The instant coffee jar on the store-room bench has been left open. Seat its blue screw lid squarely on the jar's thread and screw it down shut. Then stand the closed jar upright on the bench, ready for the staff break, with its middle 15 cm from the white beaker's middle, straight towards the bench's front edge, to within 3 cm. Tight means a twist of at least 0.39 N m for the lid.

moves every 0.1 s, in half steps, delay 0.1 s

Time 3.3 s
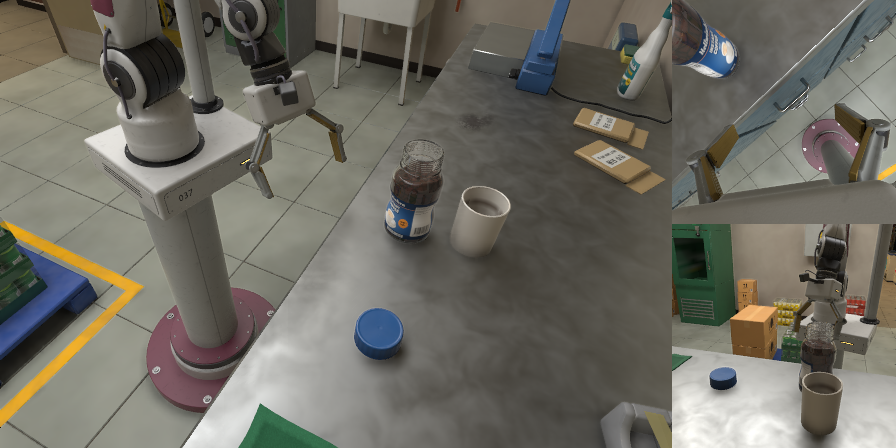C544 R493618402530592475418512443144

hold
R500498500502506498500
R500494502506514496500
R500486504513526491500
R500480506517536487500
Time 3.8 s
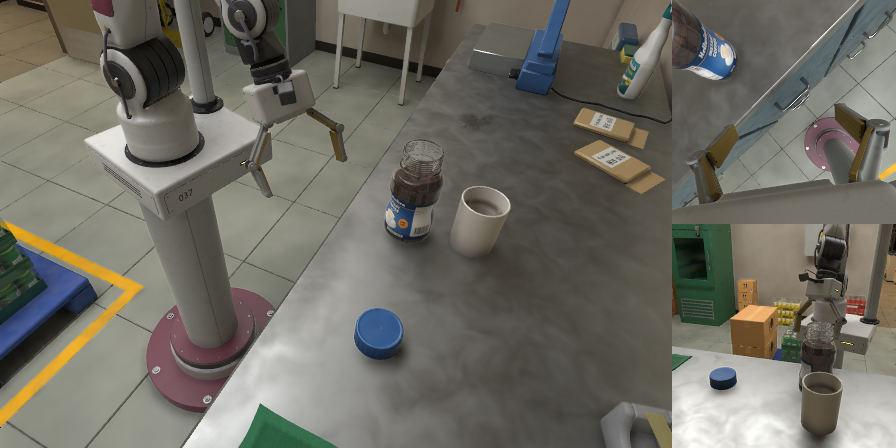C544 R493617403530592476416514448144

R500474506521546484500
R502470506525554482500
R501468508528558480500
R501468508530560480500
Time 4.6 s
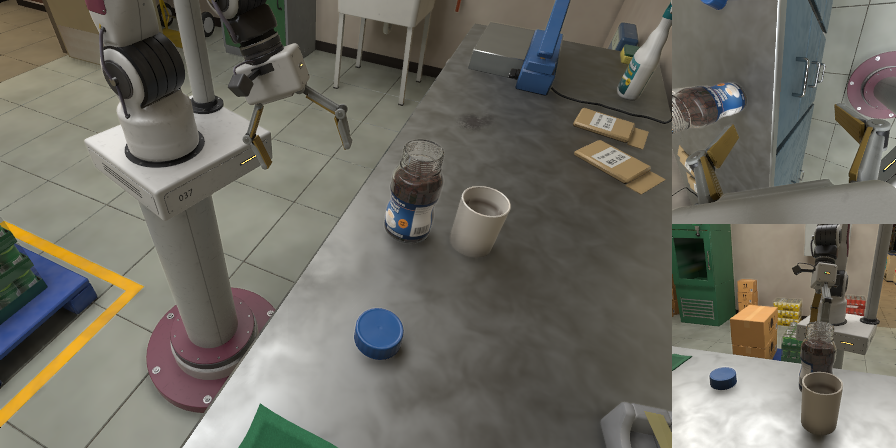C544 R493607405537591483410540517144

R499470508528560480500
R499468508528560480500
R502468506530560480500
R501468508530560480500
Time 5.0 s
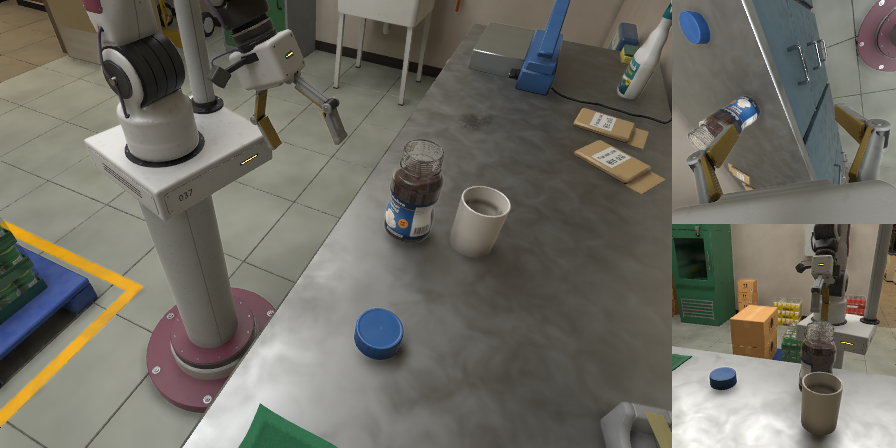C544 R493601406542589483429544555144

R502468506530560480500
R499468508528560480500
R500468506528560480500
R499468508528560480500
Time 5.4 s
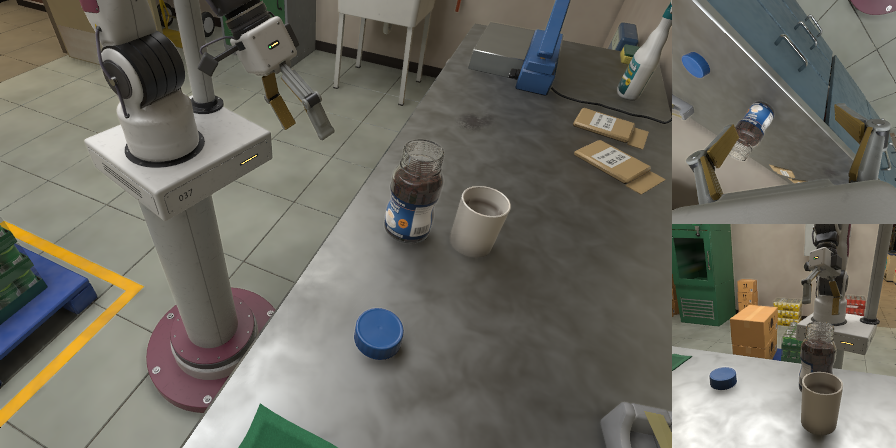C544 R493596408547587483460538583144

R502468506528558480500
R501468508530560478500
R502468506530560478500
R499468508530560480500
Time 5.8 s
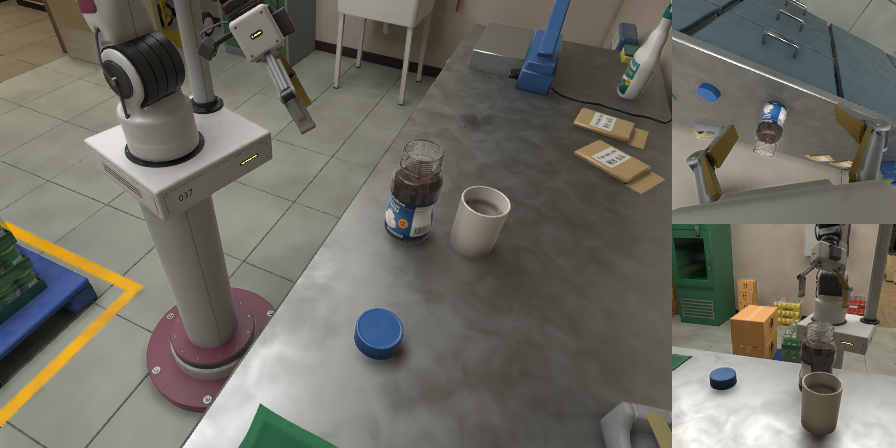C544 R493590409551584480498525597144

R500470506527556482500
R500472506525552482500
R502476504521544484500
R502482504515534489500
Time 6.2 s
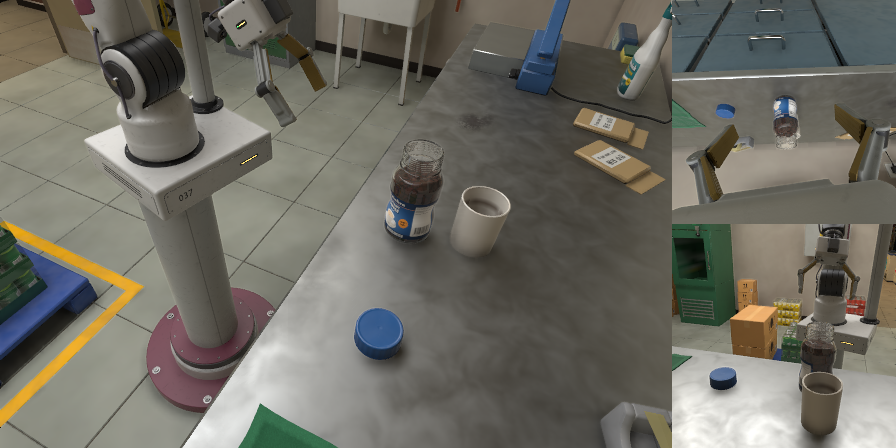C544 R493585410552582476533507594144

R502488502509522493500
hold
R500498500502504498500
hold
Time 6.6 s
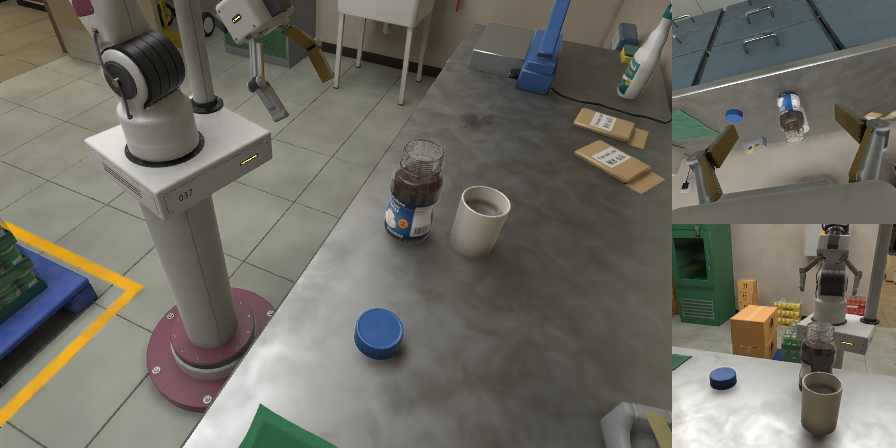C544 R494583410553581473545500589144

hold
R500502498500500500460
R505508482
R511516463
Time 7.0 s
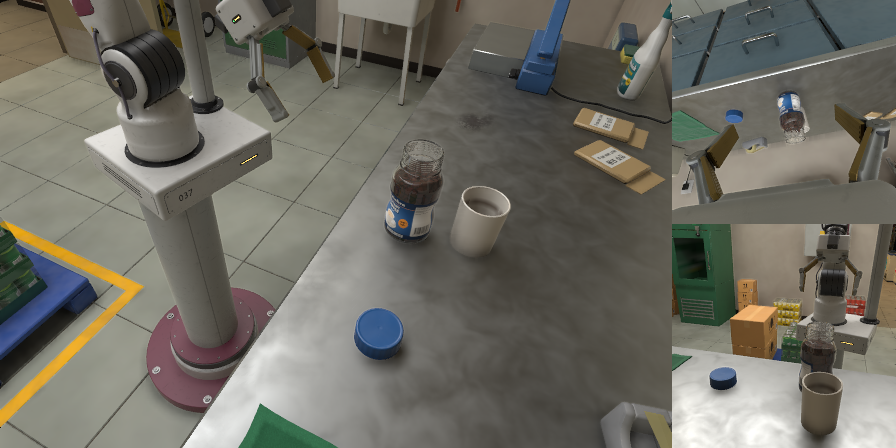C544 R494583410553581473545500589144

R519528433500502500500
R525538412
R533548388500504500500
R536552374498506500500
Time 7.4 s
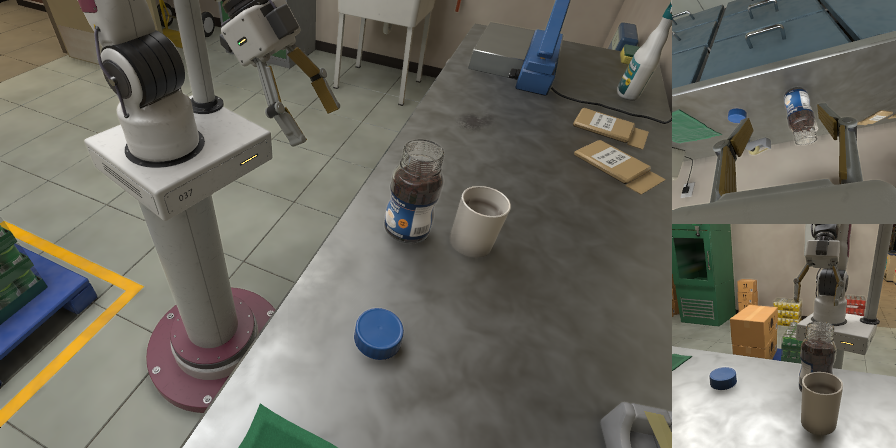C544 R497588399552581474546499589104

R538556365498506500500
R536556364498506500500
R538558365
R538556365498506500500
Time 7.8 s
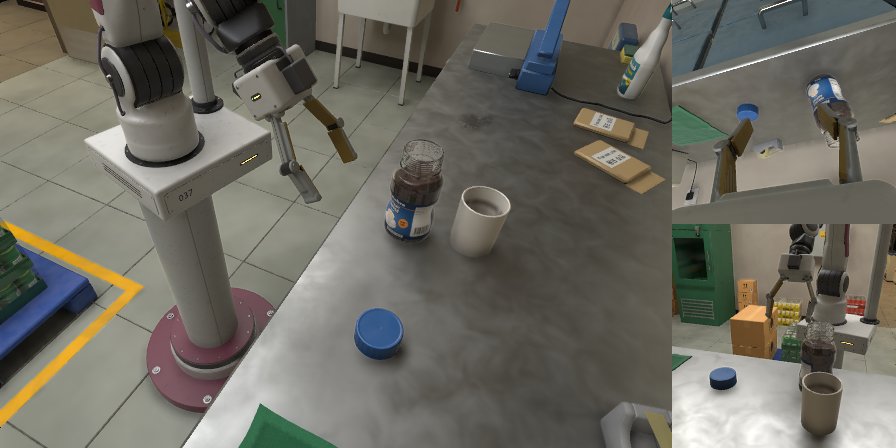C544 R504598375551581472548499588104

R538558365498506500500
R538556367498506500500
R538552377498504500500
R534544392498504500500
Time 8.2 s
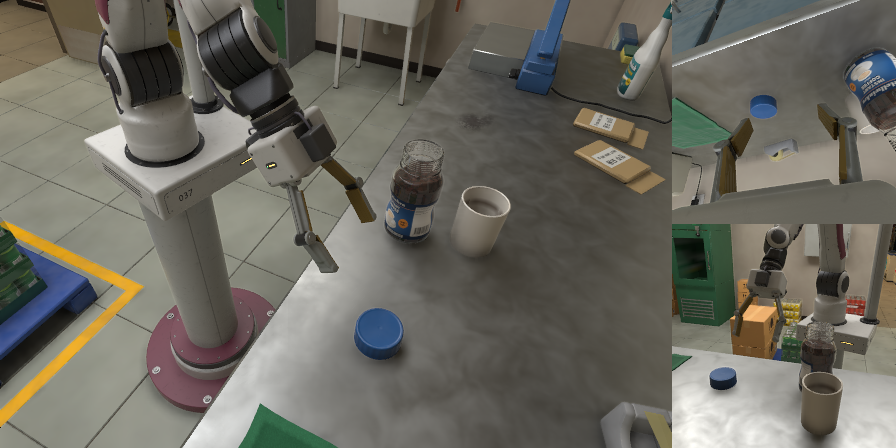C544 R511608352550581471551499586104

R527534416
R519524439
R513512467498502500500
hold
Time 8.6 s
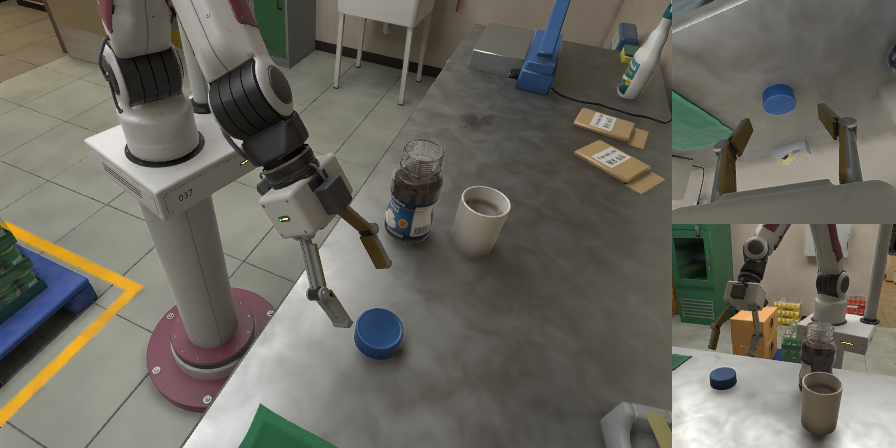C544 R515614337550581470552500586104

hold
hold
R500500500
R502502498
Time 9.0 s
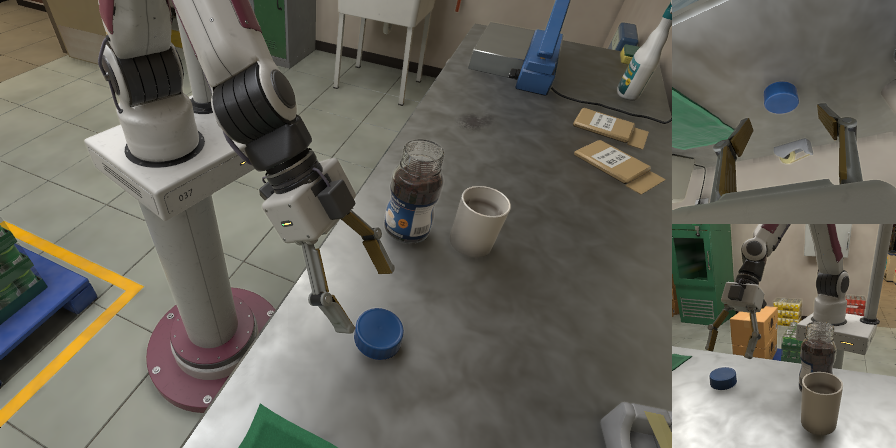C544 R515614336549581469553500585104

R509516491500500498500
R519534483500500498489
R526556478
R530564478
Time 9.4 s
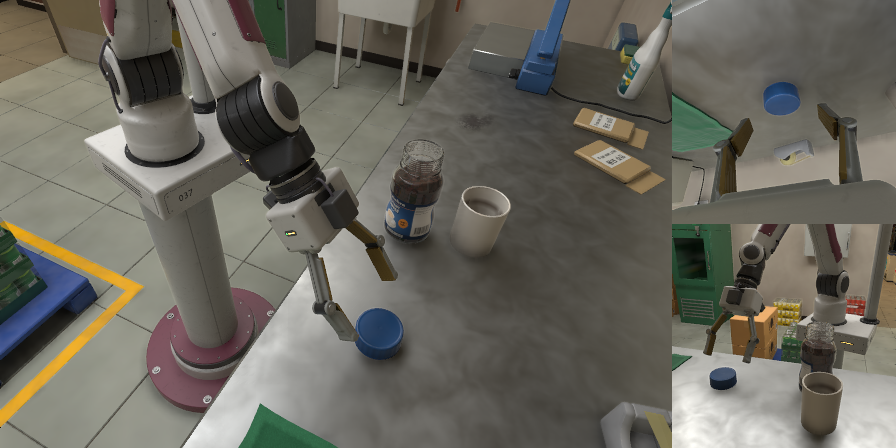C544 R517617335550581469553500585104

R526558480
R521544488
R513524493
hold
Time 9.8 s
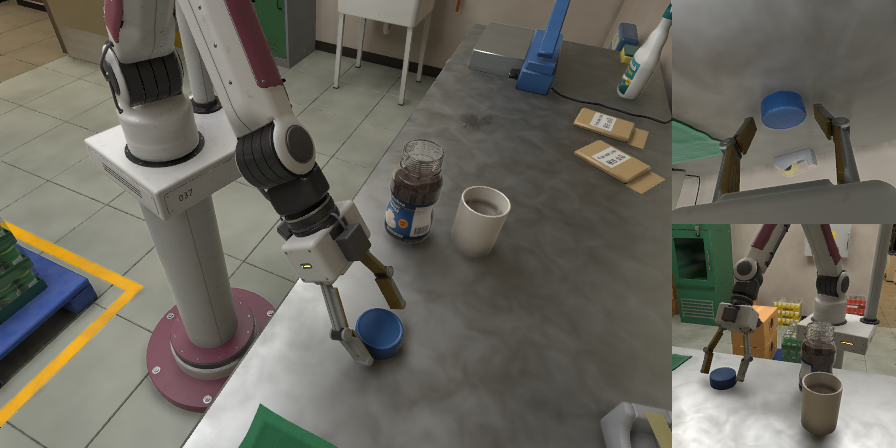C544 R521627332550581469552500585093

hold
R500500500500502500460
R500500500500502500460
R500500500500500500460
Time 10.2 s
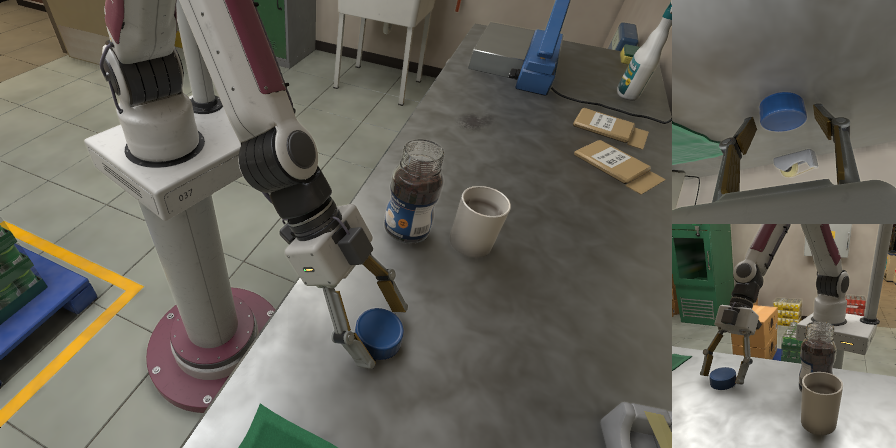C544 R522628331550581469553500585093

R500500500500500500460
R500500500500500500475
R500500500
hold
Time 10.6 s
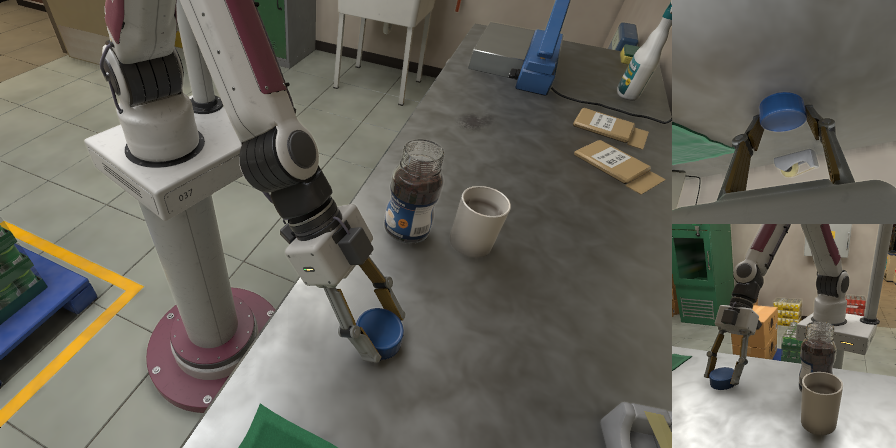C544 R522628331550581469553500585066

hold
hold
hold
R500480500500494500500
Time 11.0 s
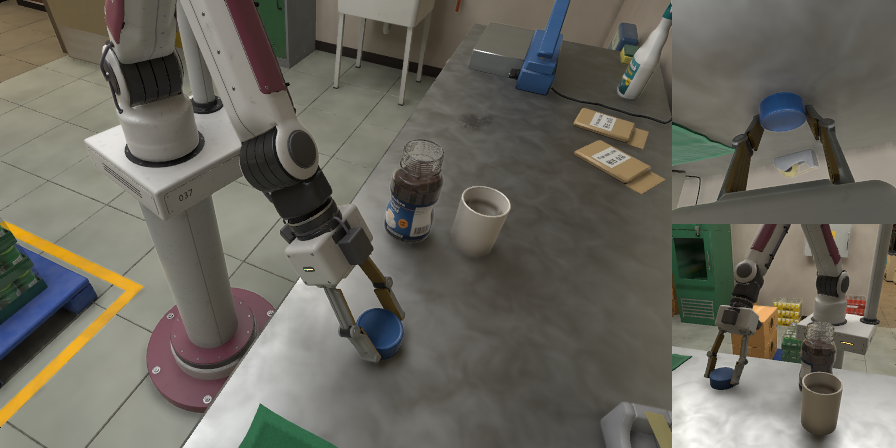C544 R522628331550581469553500585066

R502458504500486498500
R505426512500476498500
R508408529500468500500
R514388547500462500500
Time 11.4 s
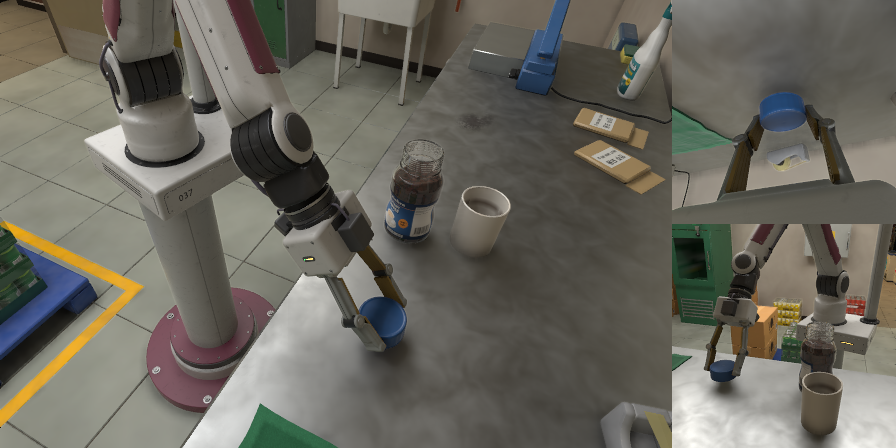C544 R523620333553580474545499589066

R519380568500458502500
R526378582500454500500
R529382592500454500500
R534394603502452500500
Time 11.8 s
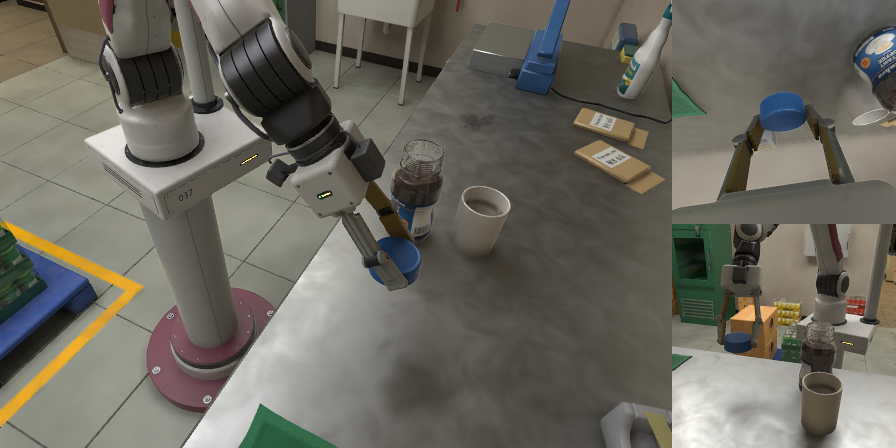C544 R526599344558581487521501598066

R537406615502450500500
R541428625502448500500
R544448634500448498500
R544472632502452498500
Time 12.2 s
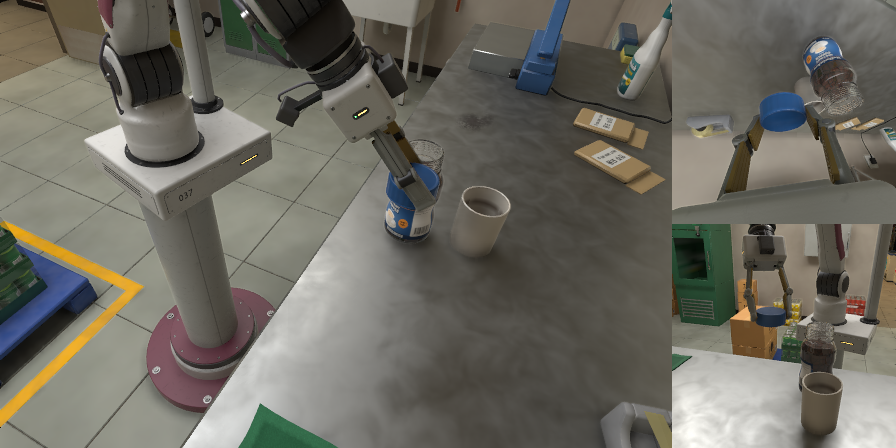C544 R531585362559581502496501600066

R541490623502458498500
R531502599502466500500
R523504572502476500500
R513504539
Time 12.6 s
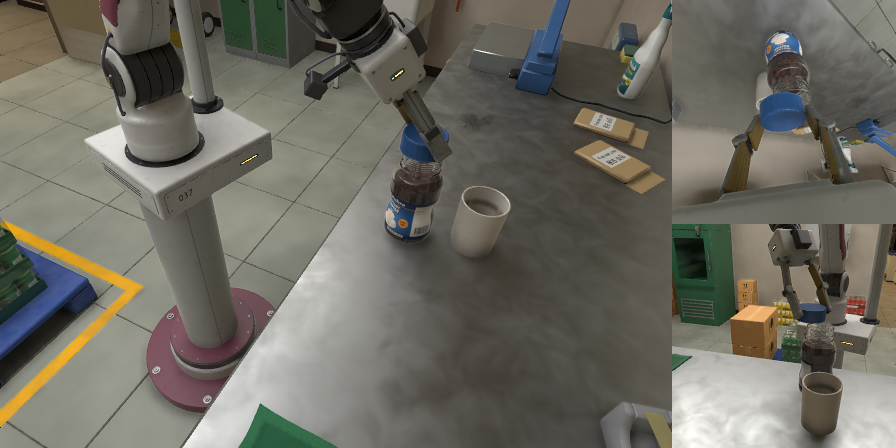C544 R538581383556581517470501595066

R507502517
R502502502500498498500
R500500500
hold
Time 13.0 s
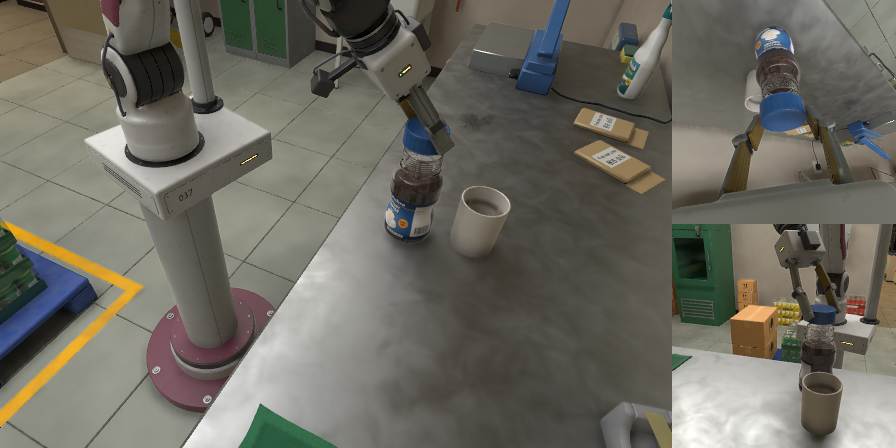C544 R539582388555581521464500593066

hold
hold
R504504500500500502500
R506508502
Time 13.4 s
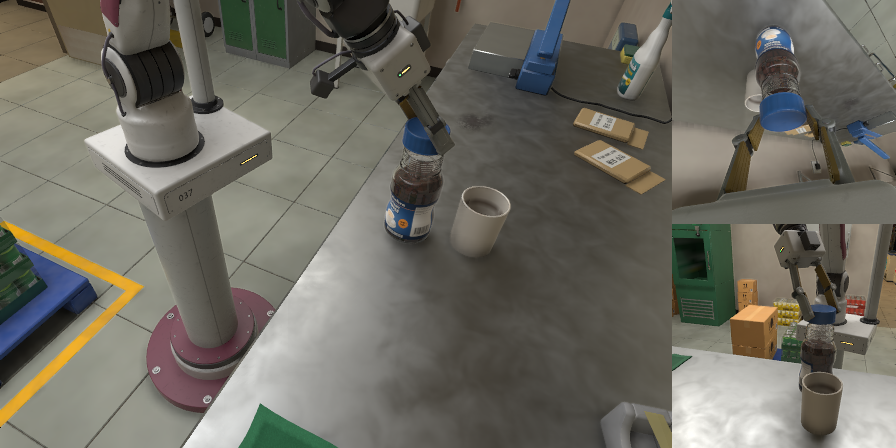C544 R539582388555580521464500593066

R508512505498500502500
R504512504
R502512502
R500512500
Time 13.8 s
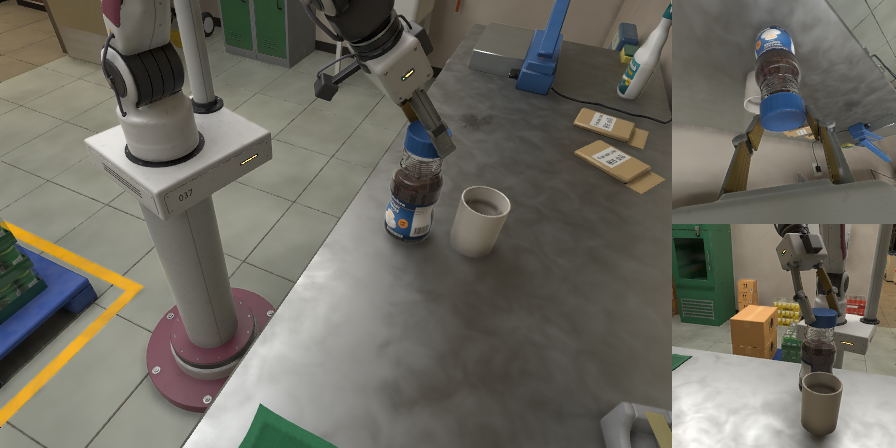C544 R540584389555581520464501593066

R500514500
R500514500
R500514500
R500516500500496500500
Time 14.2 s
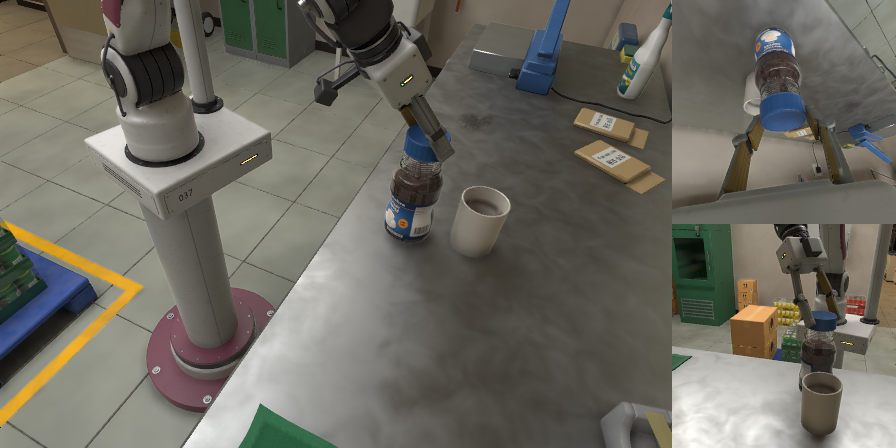C544 R541585389555581521464501593066

R500500500500500500500
hold
hold
hold
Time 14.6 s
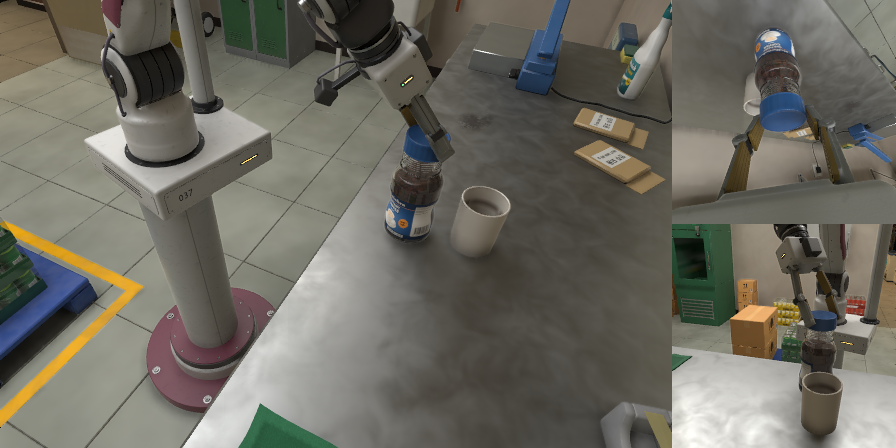C544 R541585389555581521464500593066

hold
hold
R500502500
R500504500
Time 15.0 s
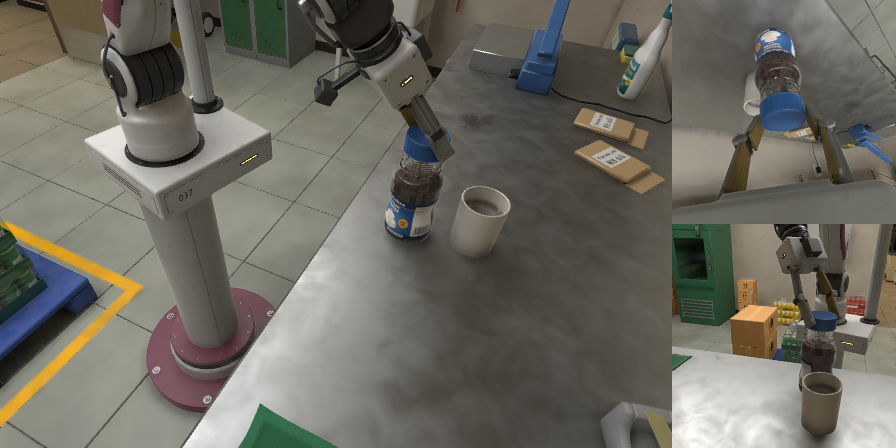C544 R541585389555581521464500593066

R500508500
hold
hold
hold
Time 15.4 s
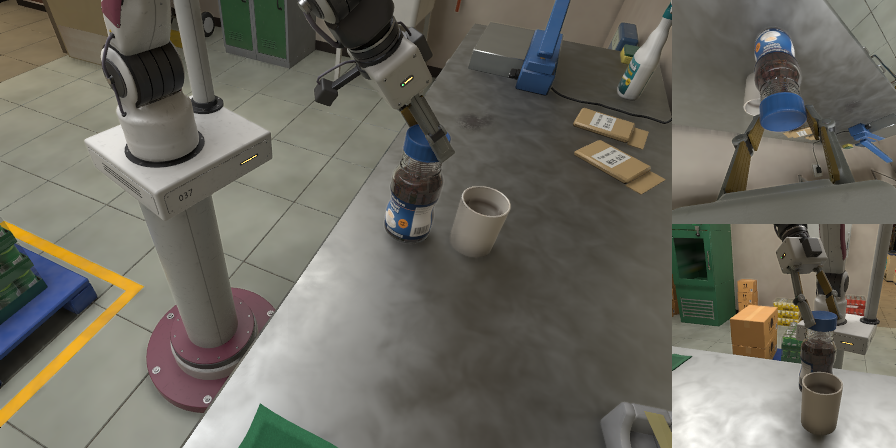C544 R541585389554581521464500593066

hold
R498508500
R500506502
R502506502
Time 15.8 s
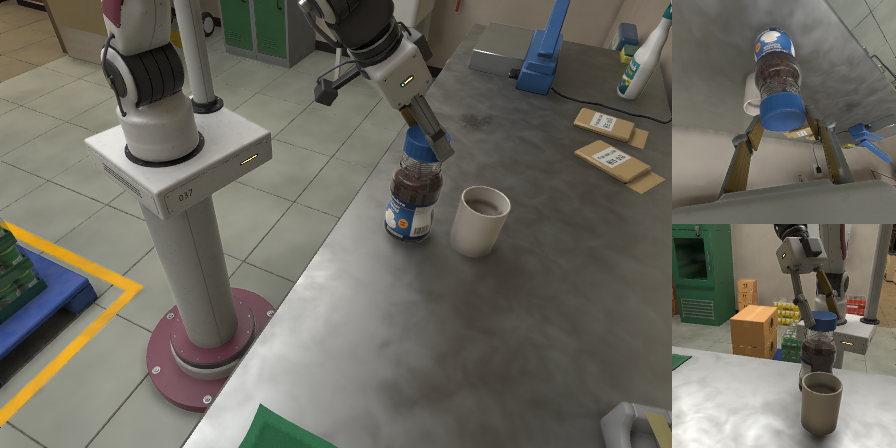C544 R540585389554581521464500593066

R504506500
R502508498
R500506498
hold
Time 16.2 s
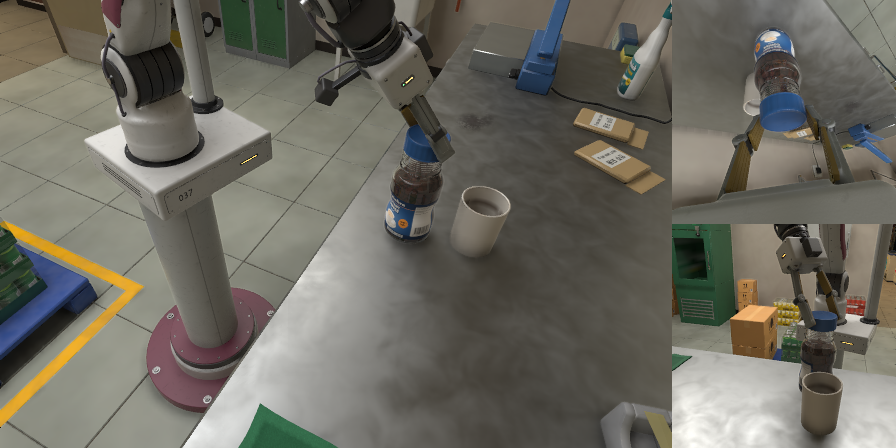C544 R541585389554581521464500593066

R498506498
hold
R496508498
R498508500
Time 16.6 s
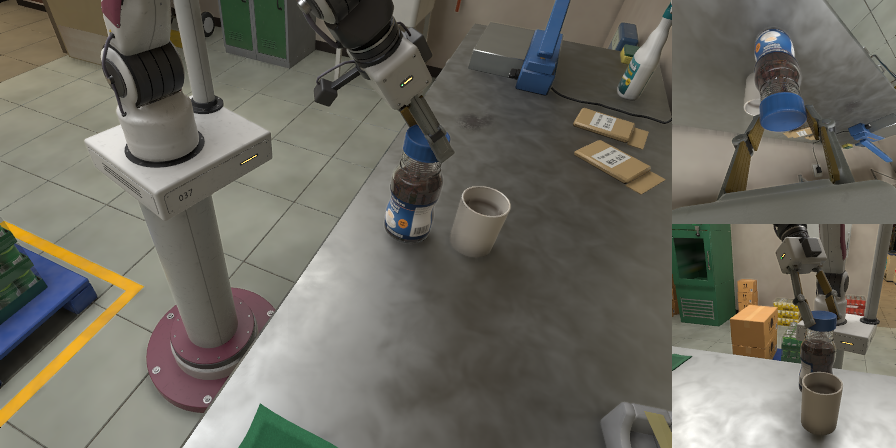C544 R540585389555581521464500593066

R500506502
R502506504
R502506506
R502506504
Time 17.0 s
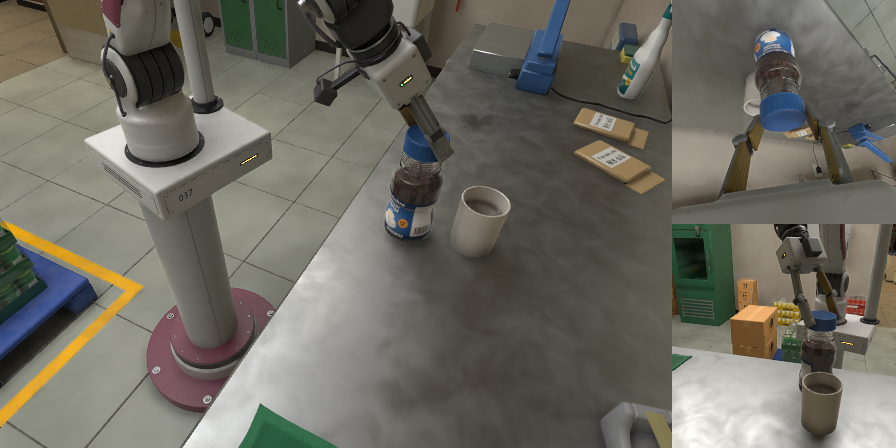C544 R540585389555581521464500593066

R504508502
hold
R504506502
R504506500
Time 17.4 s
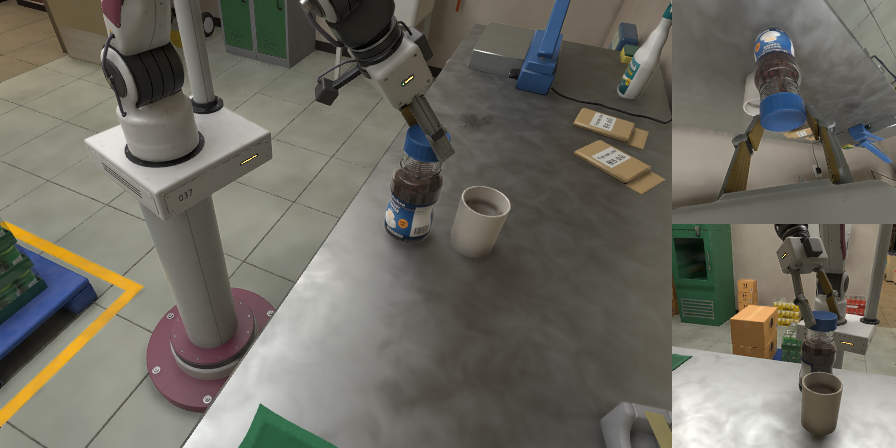C544 R541585389554581521464500593066

hold
R504508496
R502506496
R502506494
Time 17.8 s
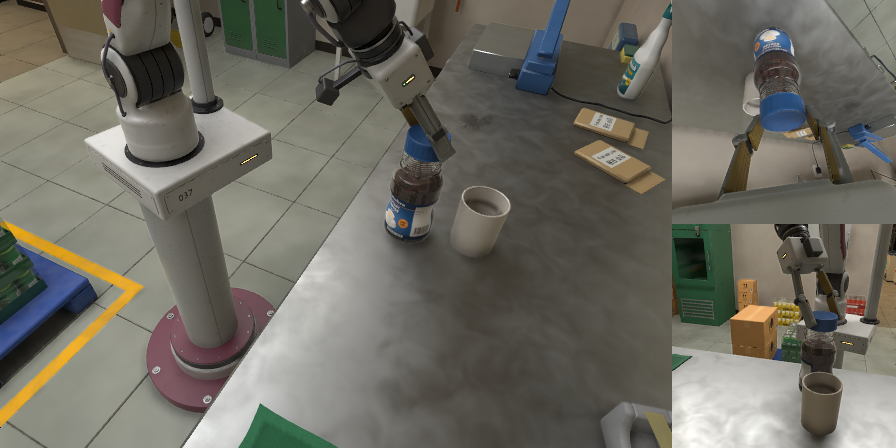C544 R541585389554581521464500593066

R501506492
hold
R498508494
R496508496
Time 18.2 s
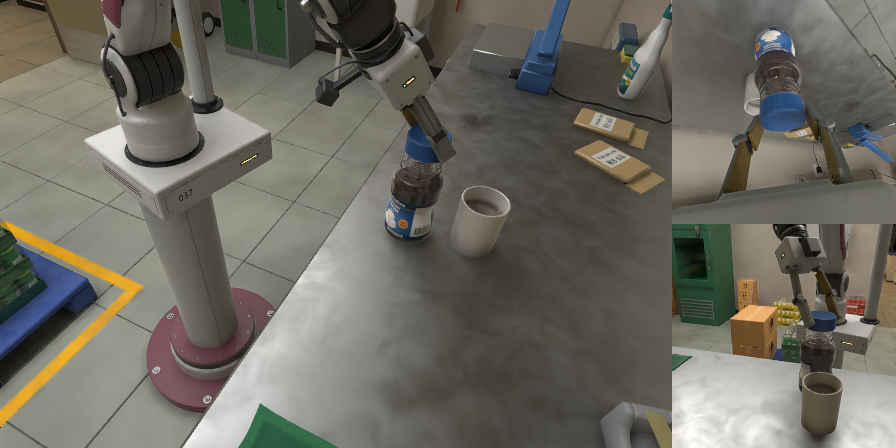C544 R541585388554581521464500593066

R496506498
R498506500
R498506502
R498506504
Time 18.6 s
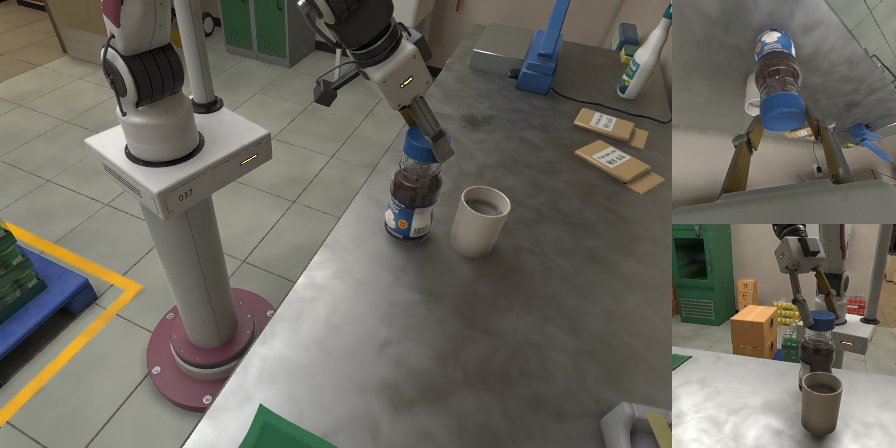C544 R540585388554581521464500593066

hold
hold
R500506502
R500506504
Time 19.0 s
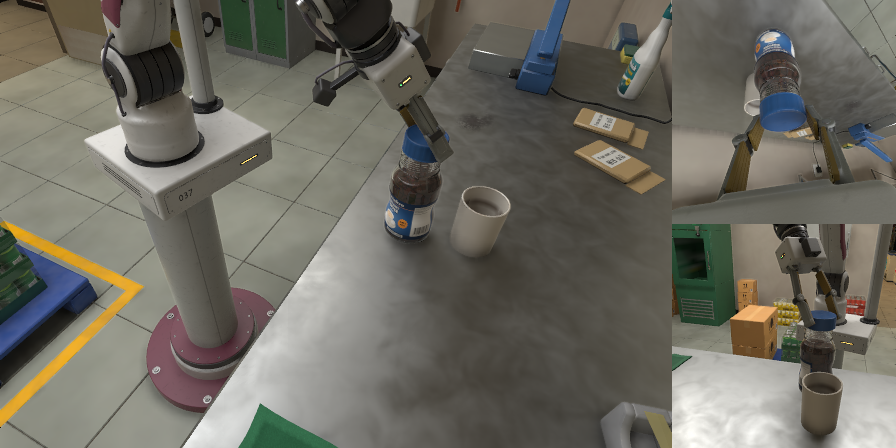C544 R540585389555581521464500593066

hold
R500508504
R500506504
R500506506
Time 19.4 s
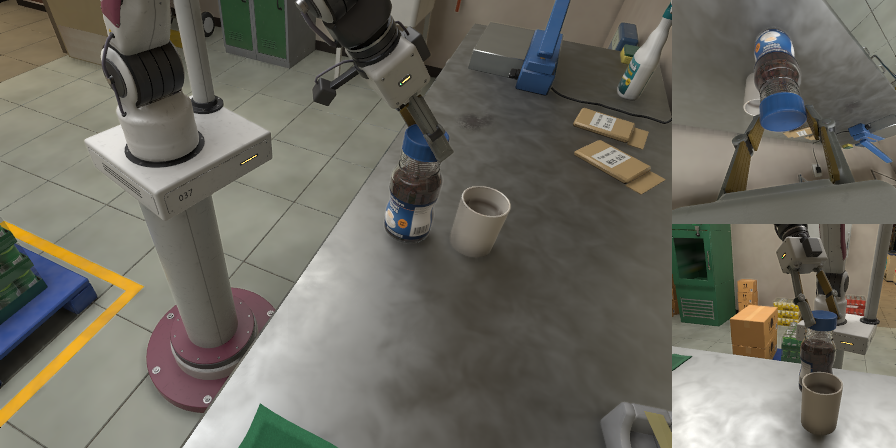C544 R540585389555581520464501593066

R502506504
R502508504
R504506502
hold
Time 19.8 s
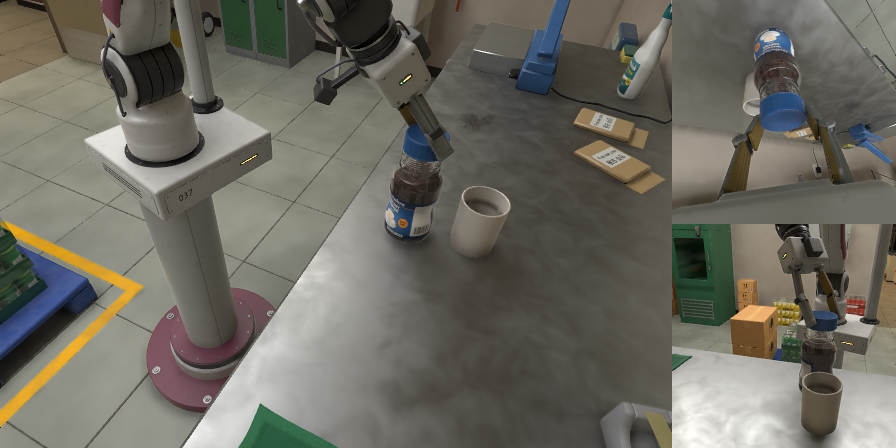C544 R540585389555581520464501593066

R504508502
R504506502
hold
R504508500
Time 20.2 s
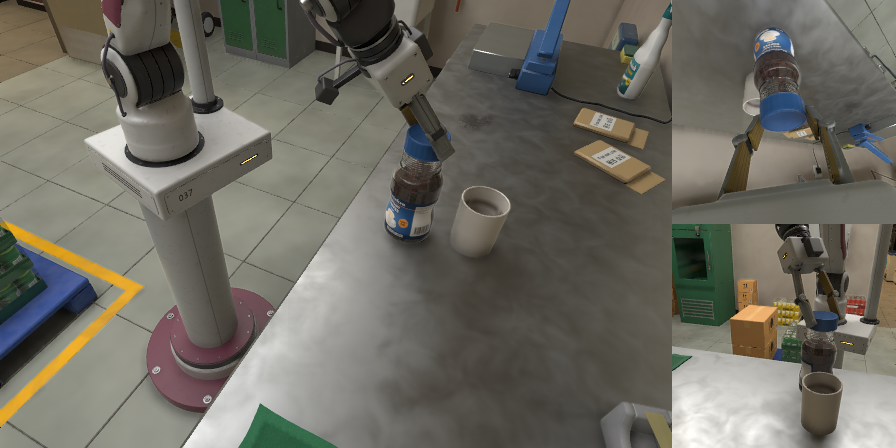C544 R541585390554581520464501593066

R504508498
R504506498
R504506498
R504506496
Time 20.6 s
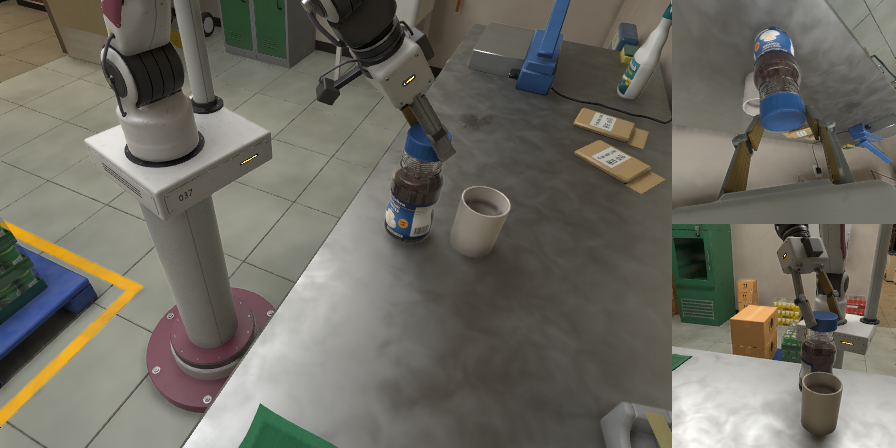C544 R541585389554581521464500593066

R504506494
R504508494
R502508494
R500508494
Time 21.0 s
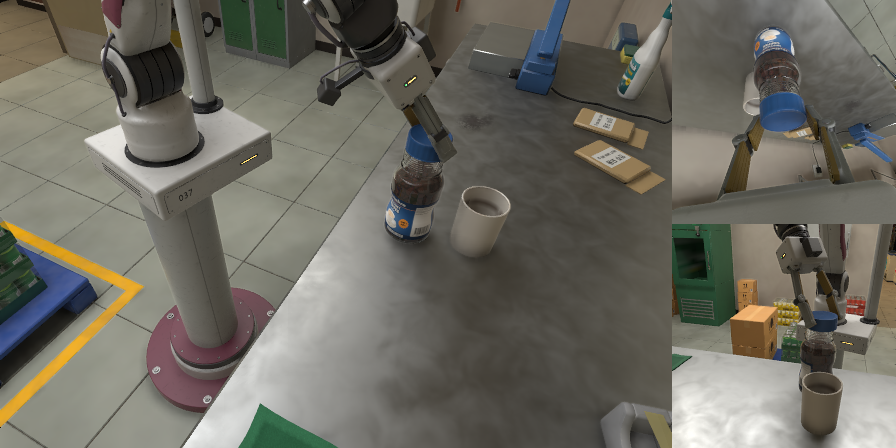C544 R541585389554581521464499593066

R501506492
R500506494
R498506496
hold
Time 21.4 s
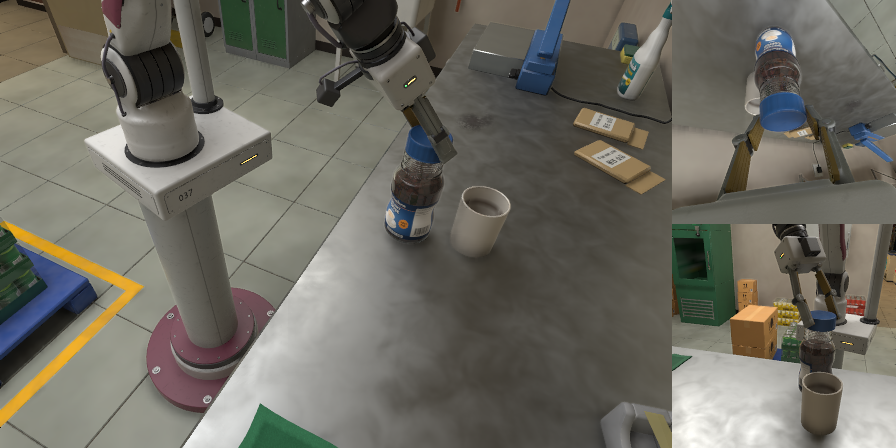C544 R541585388554581521464500593066

R496508500
hold
R496506498
hold
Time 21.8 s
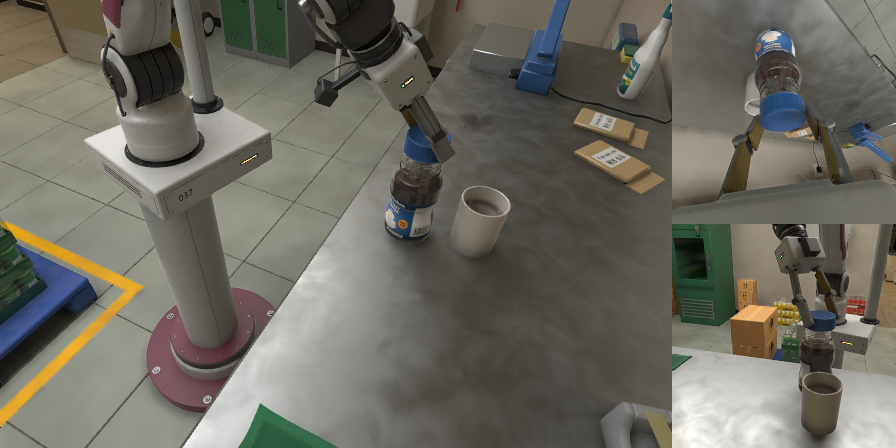C544 R541585388554581521464500593066

R496506500
hold
R498506502
R498506502
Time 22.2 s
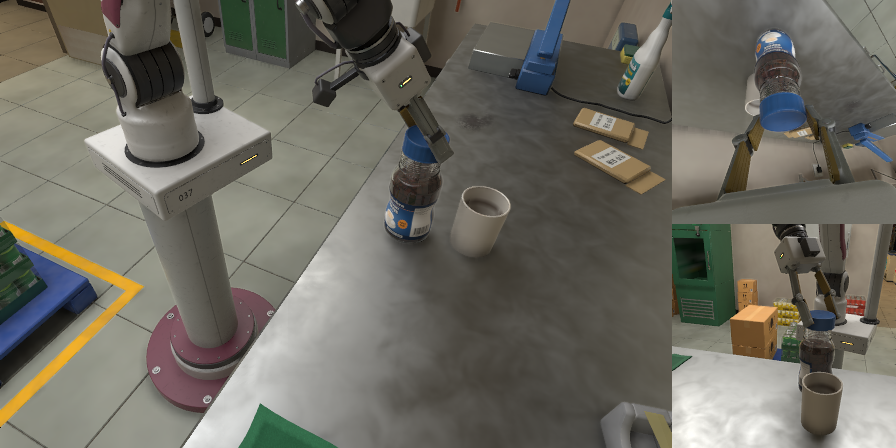C544 R540585388555581521464500593066

R498506504
hold
hold
R500506498
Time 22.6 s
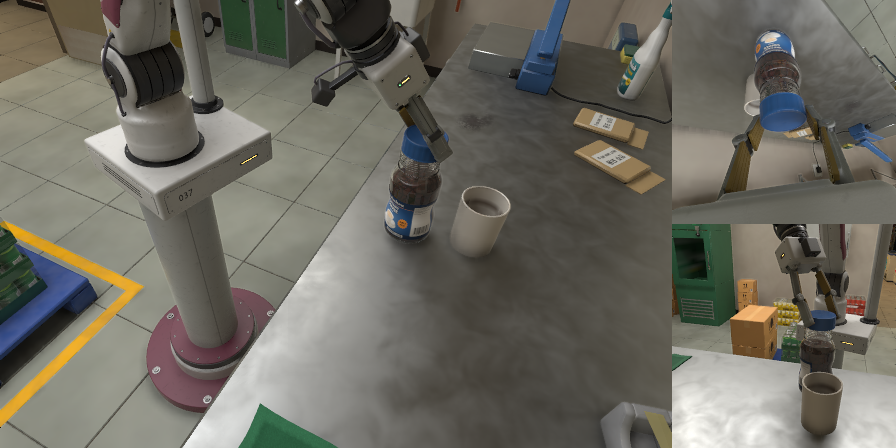C544 R540585389555581521464500593066

R500508498500502500500
R500506500
hold
hold
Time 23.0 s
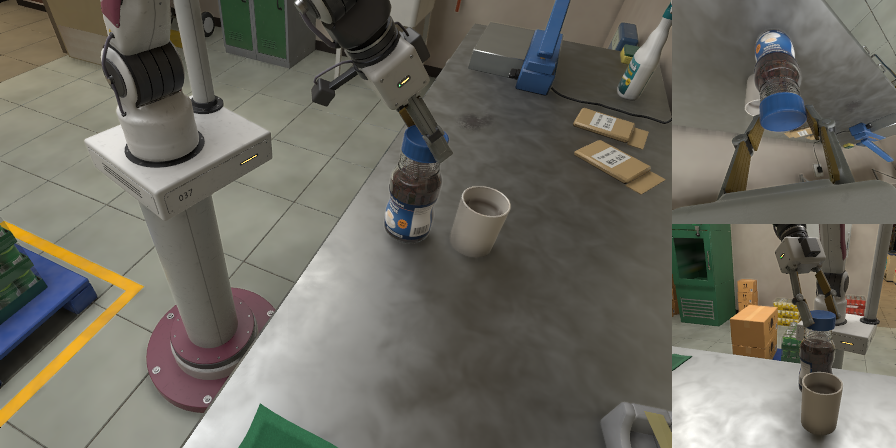C544 R540585388555581521465500594066

R500506504
R498508504
R498506506
R500506506
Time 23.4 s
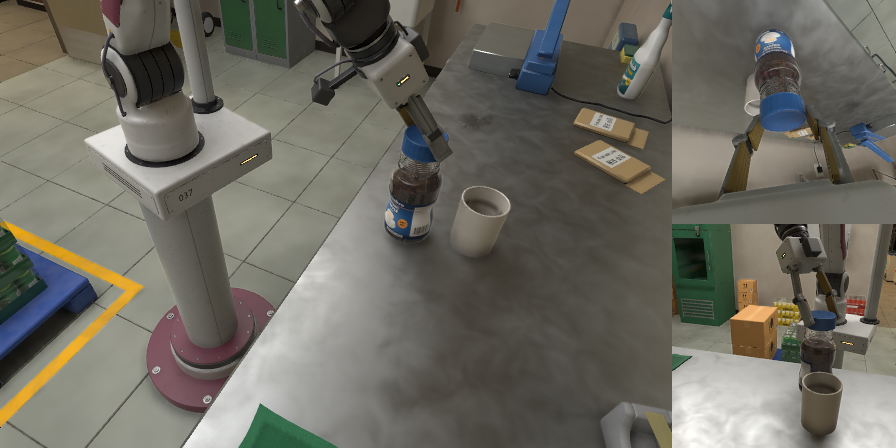C544 R540585389555581520465501594066

hold
R502506506
R498508502
hold
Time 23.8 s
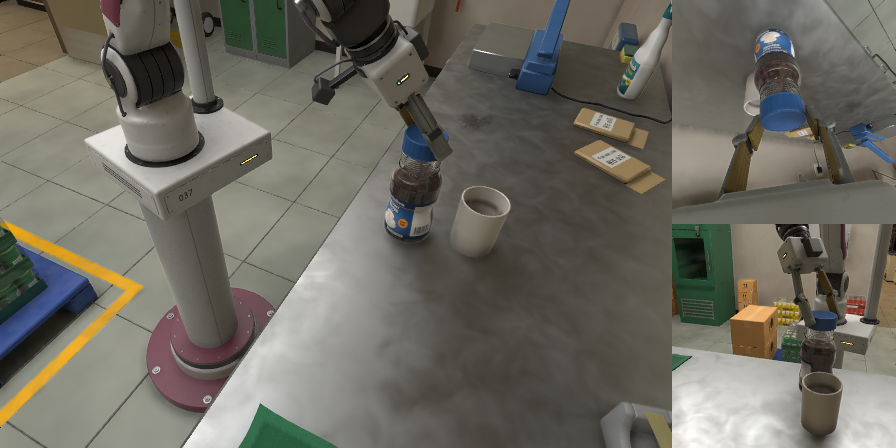C544 R540585389555581519465501594066

R498510500
hold
R500508502
R500508504
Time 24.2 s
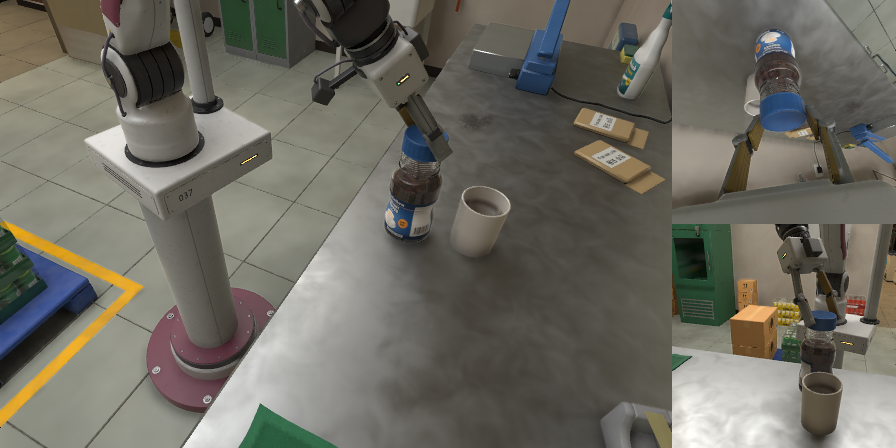C544 R540585389555581519465501594066

R500508506
R501508508
R501508508
R504508506
